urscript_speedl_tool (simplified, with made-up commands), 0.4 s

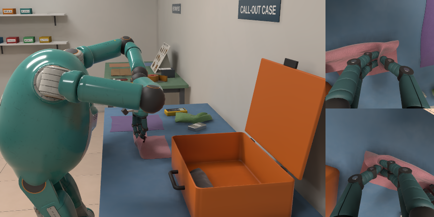R -97 528 1455, 1 100 -1, -54 1 84, 0, tips 0 -4 146, 12 7 148, -12 7 147. L -105 527 1621, 1 100 0, 17 0 99, 0, tips 0 9 146, 12 -8 148, -12 -8 148. Base. Camera 1419, 0 27 96, 100 1 0

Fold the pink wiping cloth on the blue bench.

right: speedl(in_tool([0.058, 0.025, 0.023, 0.02, -0.01, -0.11]), a=5)
right: rq_move(255)
right: set_thumb([0.000, 0.000, 0.000])
right: set_index([0.000, 0.000, 0.000])
right: set_middle([0.000, 0.000, 0.000])
left: speedl(in_tool([0.061, -0.021, 0.025, 0.00, -0.01, 0.05]), a=5)
left: rq_move(255)
left: set_thumb([0.000, 0.000, 0.000])
left: set_index([0.000, 0.000, 0.000])
left: set_middle([0.000, 0.000, 0.000])
set_base([0.000, 0.000, 0.000])
